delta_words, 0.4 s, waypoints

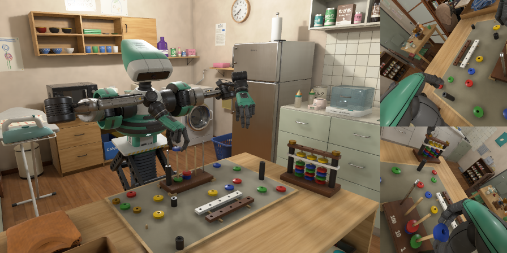R -59 372 1021, 0 100 -7, 94 -3 -35, 31, tips 15 23 124, 24 68 125, 6 70 125, -10 43 56, -22 42 51. L 226 314 1180, 0 100 0, -11 0 99, 96, tips 15 12 123, 24 -105 124, 6 -106 125, -10 -40 67, -21 -39 59. Base. Camera 557, 0 27 96, 100 2 0

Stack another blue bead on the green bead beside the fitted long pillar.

R down 27 close 15t500510498i499497499m500494498r500499500l501499500 L right 0t500500500i499500500l500500500 B500500500
